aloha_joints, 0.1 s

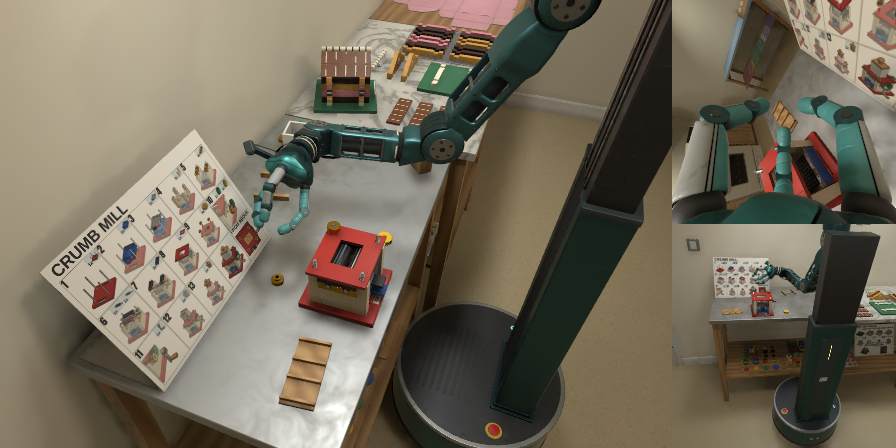R joints -18 22 72 103 -73 90, 478 370 1041, -2 90 -44, 1 -44 -90, 39, tips 0 -28 152, 24 14 153, -24 14 153. Torso joints 763. Base. Camera 89 965 1700, 28 -67 -69, -92 -39 0
[-0.314, 0.387, 1.257, 1.804, -1.272, 1.573, 0.26, 0.000, -0.028, 0.152, 0.024, 0.014, 0.153, -0.024, 0.014, 0.153, 0.763, 0.000, 0.000, 0.000]

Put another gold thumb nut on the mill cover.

[-0.314, 0.386, 1.275, 1.798, -1.268, 1.590, 0.27, 0.000, -0.028, 0.152, 0.024, 0.014, 0.153, -0.024, 0.014, 0.153, 0.737, 0.000, 0.000, 0.000]
